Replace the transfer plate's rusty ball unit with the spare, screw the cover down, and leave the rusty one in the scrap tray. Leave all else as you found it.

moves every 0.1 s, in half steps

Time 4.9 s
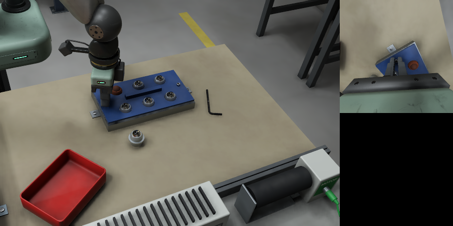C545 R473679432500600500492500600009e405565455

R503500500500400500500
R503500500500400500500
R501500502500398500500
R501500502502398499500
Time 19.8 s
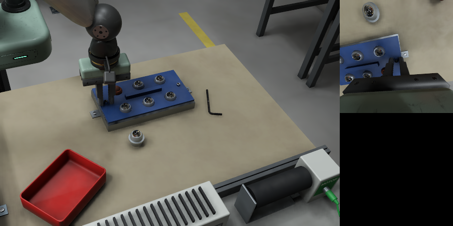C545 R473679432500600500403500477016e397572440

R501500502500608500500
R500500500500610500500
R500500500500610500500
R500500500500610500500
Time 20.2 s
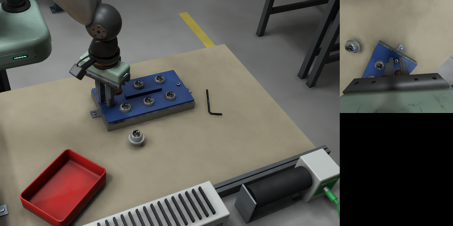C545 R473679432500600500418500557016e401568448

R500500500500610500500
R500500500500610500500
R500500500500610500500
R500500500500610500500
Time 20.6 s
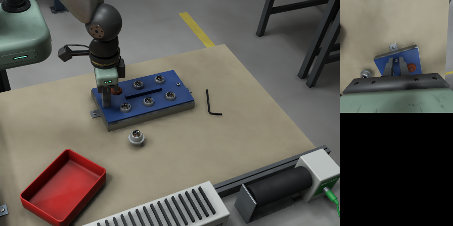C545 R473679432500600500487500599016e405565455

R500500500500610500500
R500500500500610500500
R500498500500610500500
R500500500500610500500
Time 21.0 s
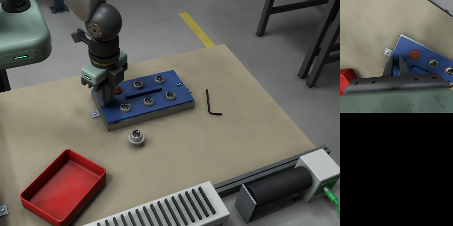C545 R473679432500600500565500576016e408564462

R500500500502608499500e512498518
R500500500502610499500
R499500498500610500500
R501500502501610502500
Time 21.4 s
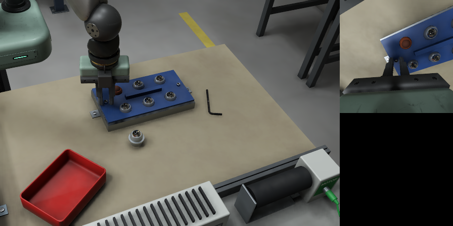C545 R473679432500600500600500503016e411563467

R500500500500610500500
R500500500500610500500
R500500500500610500500
R500500500500610500500
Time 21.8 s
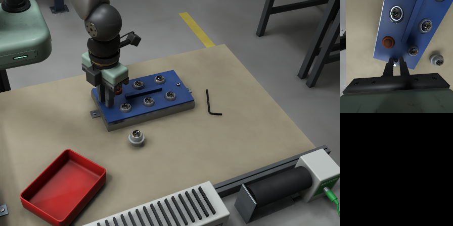C545 R473679432500600500569500427016e415563472

R500500500500610500500
R498500501500608500500
R500500500500608500500
R500500500500602500500
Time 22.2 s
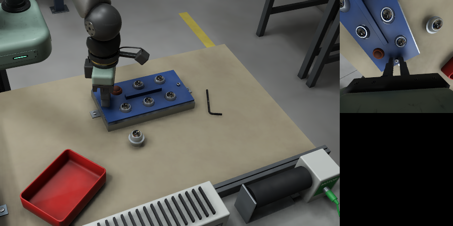C545 R473679432500600500493500400016e418564478

R500500500500564500500
R500500500500522500500
hold
hold
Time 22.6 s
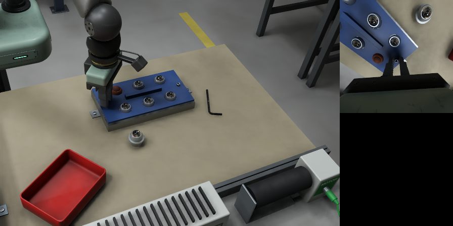C545 R473679432500600500475500403016e420564480

R500500500500476500484
R500500500500450500500
R500500500500422500500
R500500500500400500500
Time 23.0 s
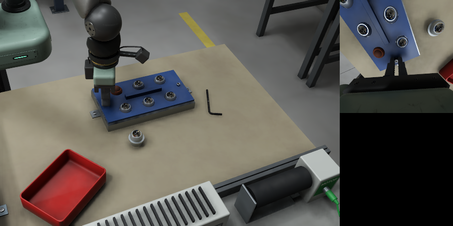C545 R473679432500600500519500402009e418564478

R500500500500392500500
R500500500500390500500
R500500500500390500500
R500500500500390500500
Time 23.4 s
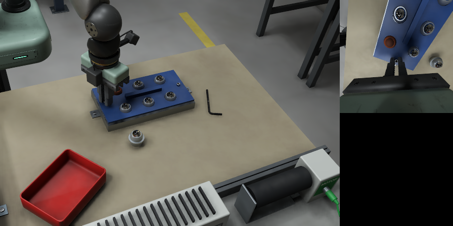C545 R473679432500600500586500449009e415563472

R500500500500390500500
R500500500500390500500
R500500500500390500500
R500500500500390500500e479502468
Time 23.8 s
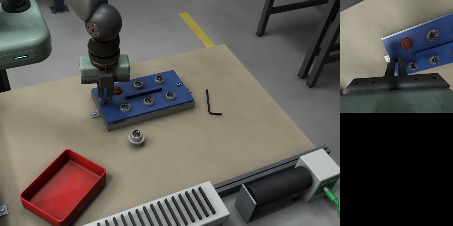C545 R473679432500600500596500530009e411563467

R500500500500390500500
R500500500500390500500
R500500500500390500500
R500500500500392500500
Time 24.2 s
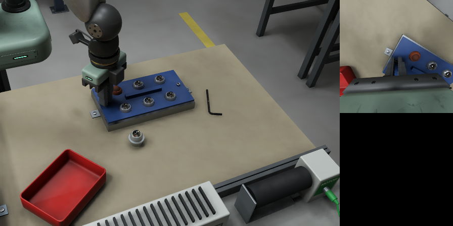C545 R473679432500600500542500591009e407564460

R500500500500390500500
R500500500500390500500
R500500500500390500500
R500500500500390500500
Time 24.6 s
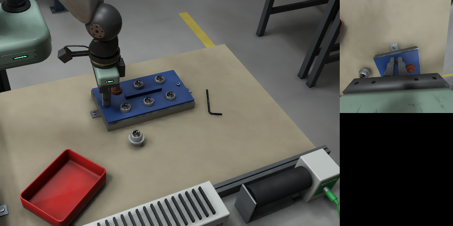C545 R473679432500600500460500592009e404566454

R501500502500390500500
R501500502500390500500
R501500502502390499500
R500500500502392499500
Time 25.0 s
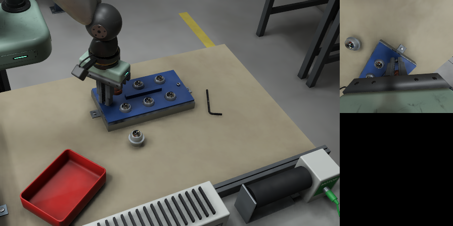C545 R473679432500600500405500532009e400568447

R500500500500390500500
R501500502500390500500
R501500502502390499500
R500500500502398499500
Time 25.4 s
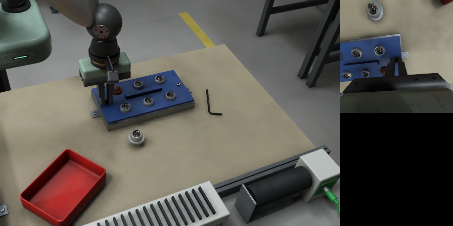C545 R473678432500600500412500452009e396572440

R500498500500438500500e486518476
R500498500500478500500
hold
hold
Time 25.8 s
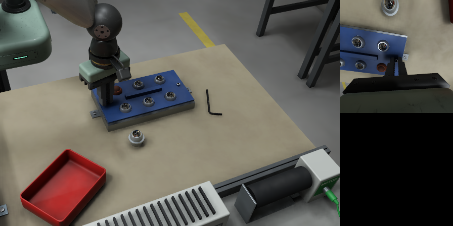C545 R473678432500600500423500436009e395575436

R500500500500524500510
R500500500500552500507
R501500502500578500500
R500500500500598500500
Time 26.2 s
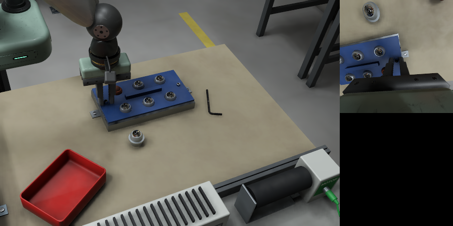C545 R473679432500600500403500476016e396572440

R500500500500608500500
R500500500500610500500
R500500500500610500500
R500500500500610500500
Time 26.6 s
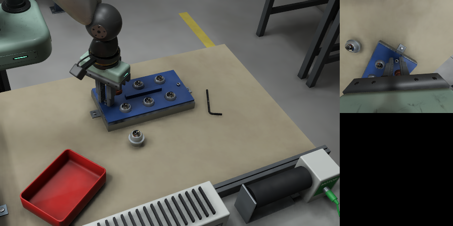C545 R473679432500600500417500556016e400568448

R498500501500610500500
R500500500500610500500
R500500500500610500500
R500500500500610500500
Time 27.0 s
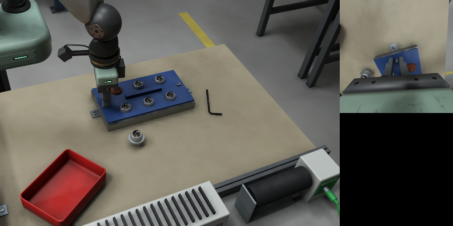C545 R473679432500600500487500599016e404565455

R500500500500610500500
R500500500501610502500
R500500500500610500500
R500500500500610500500
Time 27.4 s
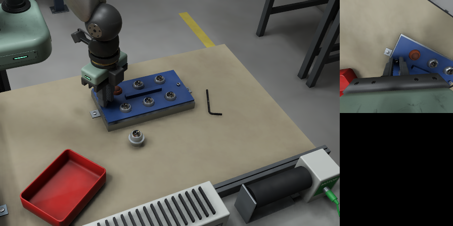C545 R473679432500600500565500576016e408564461

R500500500500610500500
R500500500500610500500
R500500500500610500500
R500500500500610500500
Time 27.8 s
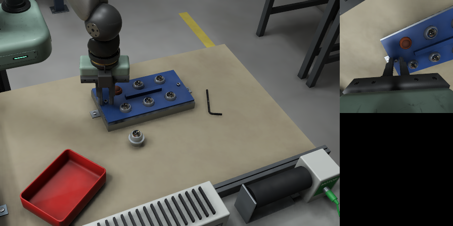C545 R473679432500600500600500502016e411563467

R500500500500610500500
R500500500500608500500
R500500500500608500500
R500500500500610500500
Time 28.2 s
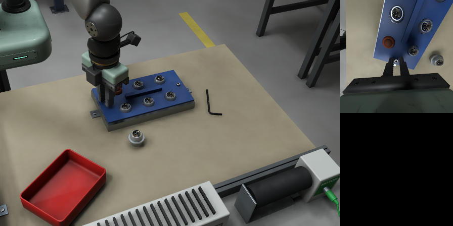C545 R473679432500600500569500428016e415563473

R500500500500610500500
R500500500500610500500
R500500500500610500500e513502520
R500502500500602500500
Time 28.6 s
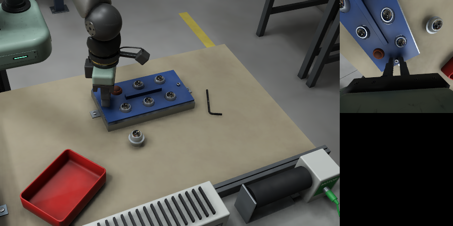C545 R473679432500600500493500400016e418564478

R500502500500564500500
R500500500500522500500
hold
R500500500
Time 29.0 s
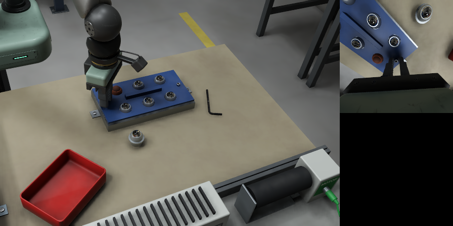C545 R473679432500600500474500403016e420564480

R501500502500496500484
R500500500500476500500
R500500500500452500500
R500500500500422500500
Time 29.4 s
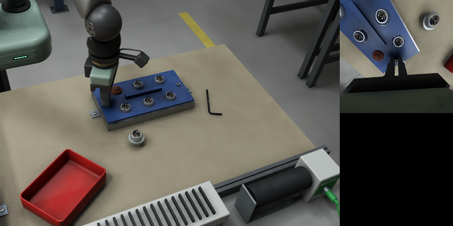C545 R473679432500600500500500400009e419564478

R500500500500400500500
R500500500500392500500
R500500500500390500500
R500500500500390500500
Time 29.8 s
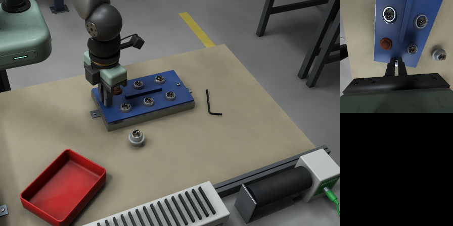C545 R473679433500600500573500432009e415563473

R500500500500390500500
R500500500500390500500
R500500500500390500500
R500500500500392500500
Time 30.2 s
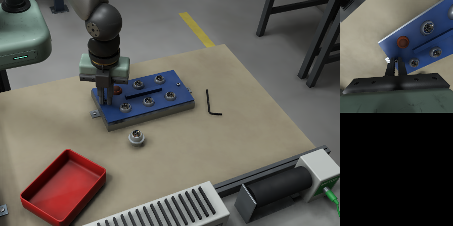C545 R473679433500600500600500509009e412563468

R502500499500392500500
R502500499500390500500
R502498499500390500500
R502498499500390500500
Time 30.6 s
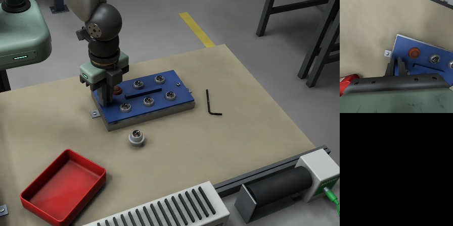C545 R473679432500600500560500580009e409564462

R502498499500390500500
R502498499500390500500
R502498499502390499500
R503498500502390499500e478510463
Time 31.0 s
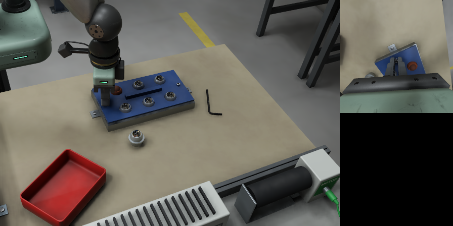C545 R473679432500600501481499598009e405565456

R503498500499390498500
R503498500499390498500
R501498502500390500500
R501498502502390499500
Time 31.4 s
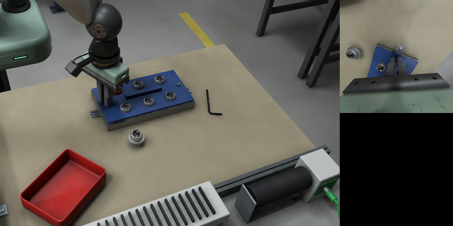C545 R473678432500600500414500552009e401568449

R501498502502390499500
R500502500500390500500
R500502500500390500500
R500500500500390500500
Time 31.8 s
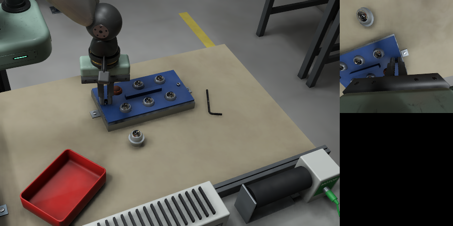C545 R473678432500600500404500471009e397571441

R500500500500398500500
R500500500500436500500
hold
hold
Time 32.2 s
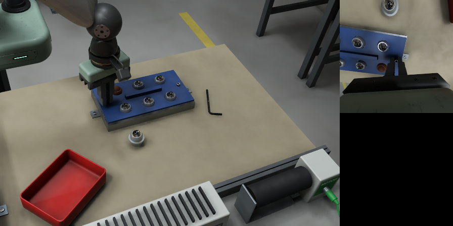C545 R473678432500600500423500437009e395574437

R498500501500500500500
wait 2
R501494502
R500486500500504500500
R499480498500526500500
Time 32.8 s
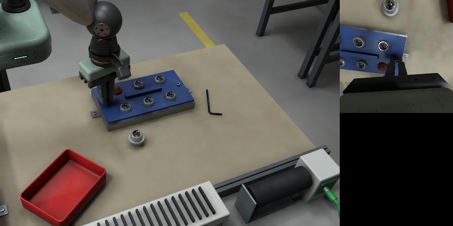C545 R473677432500600500422500437009e394573438

R498480494500554500500
R493484482500578500500
R485490466500596500500
R477498452500604500500
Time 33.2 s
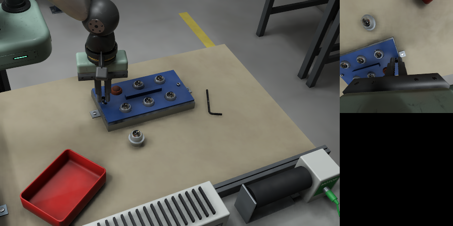C545 R471673428500600500401500488009e394569443

R476506448500604500500
R484522461500604500500
R493538482500600500500
R498536494500586500500
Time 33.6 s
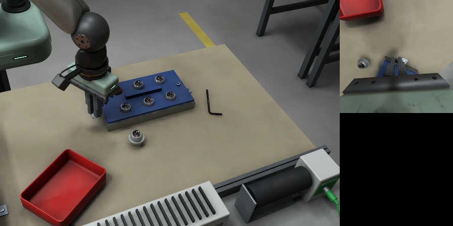C545 R468678420500600500421500562009e397568445

R499526498500568500500
R500520500500538500500
R500518500
R500510500
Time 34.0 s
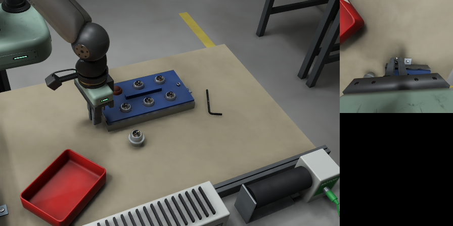C545 R468683420500600500445500584009e401569446

hold
R500500500500500500500
R500500500
R500500500500500500510
R500500500500500500508
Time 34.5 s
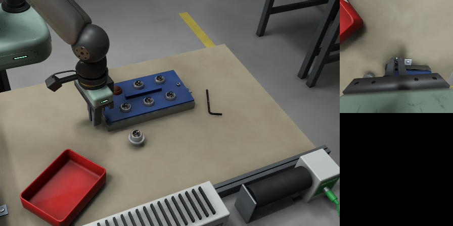C545 R468684420500600500445500584013e401569446

R500500500
hold
R500494500
R500470500e485490504
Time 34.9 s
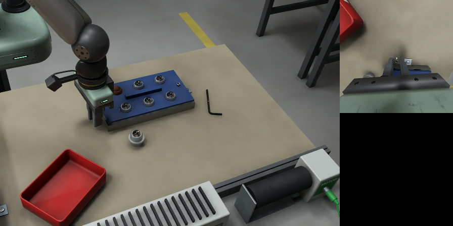C545 R468683420500600500445500584017e401569446

R505446503500504500500
R527440517500526500500
R554448536500550500500
R574470548500574500500
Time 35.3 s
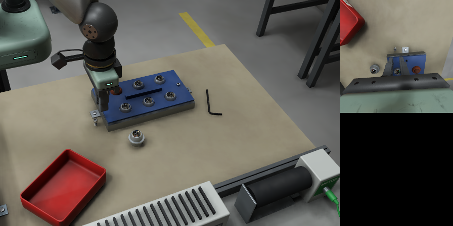C545 R474671424500600500462500593017e401566451

R585492555500592500500
R590502558500600500500
R592500560500600500500
R589500560500600500500
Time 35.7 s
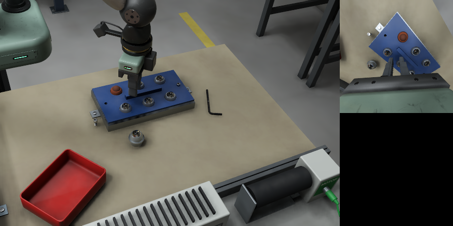C545 R493670437500600500533500594017e416569460

R590502558500602500500
R590500558500602500500
R586502557500600500500
R570512546500600497500
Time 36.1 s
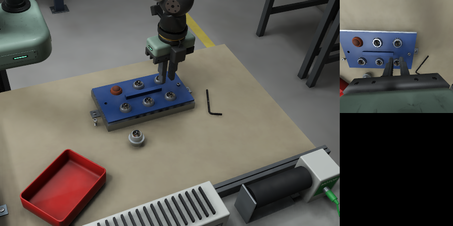C545 R512670450499600500589501545017e431577470

R549524532500600497500
R525528516500600500500
R508528504500598500500
R500526500499584498500
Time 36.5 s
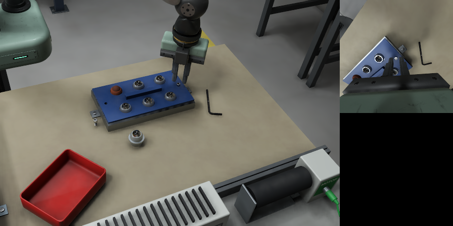C545 R519676454500600500596500471017e439583477

R497524500499564498500
R500516500500536500500
hold
hold
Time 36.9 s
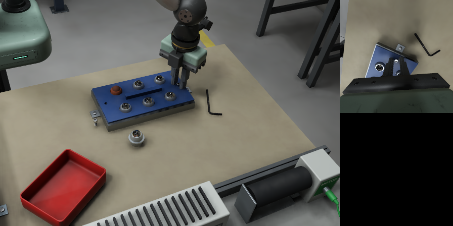C545 R519679454500600500583500444017e440584479

R500500500500500500500
R500500500
R500500500500496500484
R500500500500476500500
R500500500500452500500
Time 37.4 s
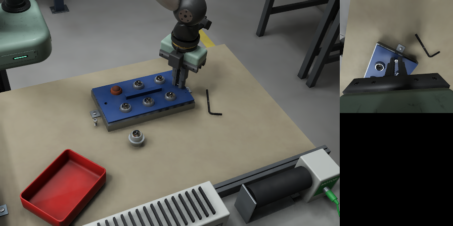C545 R519679454500600500587500450009e440584478

R500500500500426500500
R500500500500404500500
R500500500500394500500e490502465
R500500500500392500500
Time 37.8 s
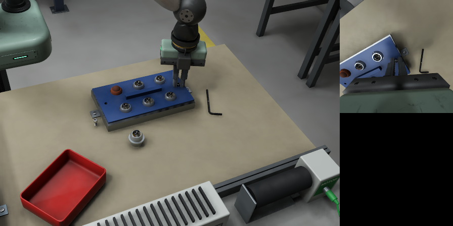C545 R519679454500600499599500515009e438584473

R500500500501394502500
R500500500501394502500
R500500500500392500500
R500500500502392499500
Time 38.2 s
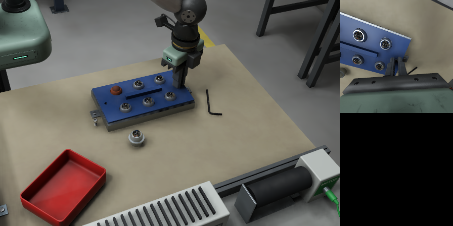C545 R519679454500600500557500582009e437585466

R500500500500394500500
R500500500500394500500
R500500500500392500500
R500500500500392500500
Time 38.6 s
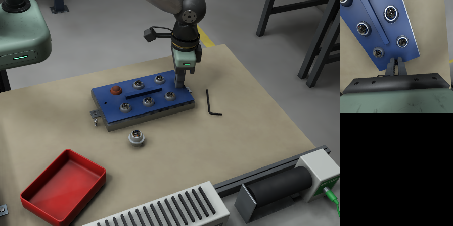C545 R519679454500600500479500598009e435587460

R500500500500394500500
R500500500500394500500
R500500500500392500500
R500500500500392500500
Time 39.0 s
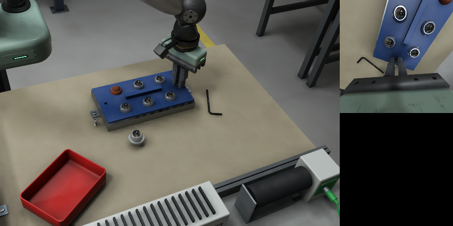C545 R519679454500600500414500552009e434589455

R500500500500394500500e493520469
R500500500500394500500
R500500500500392500500
R500500500500392500500
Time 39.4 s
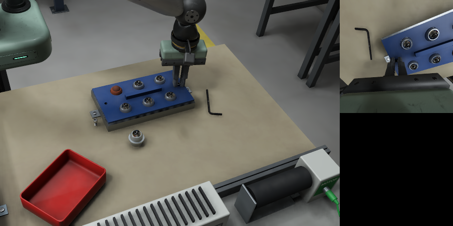C545 R519679454500600500404500473009e433593449

R500500500500394500500
R500498500500402500500
R500498500500438500500
R500500500500478500500
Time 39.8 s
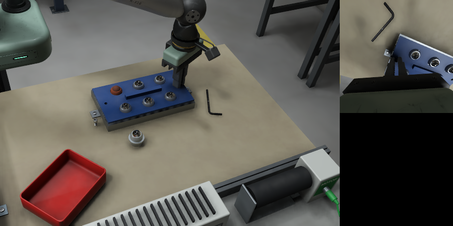C545 R519679454500600500441500419009e432596445

hold
hold
R500500500500524500510
R500500500500550500508
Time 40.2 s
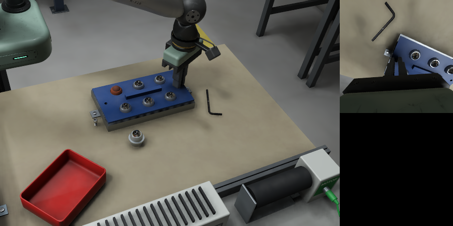C545 R519679454500600500437500423019e432596446

R500498500500578500500
R500498500500598500500e503486516
R500500500500608500500
R500502500500610500500
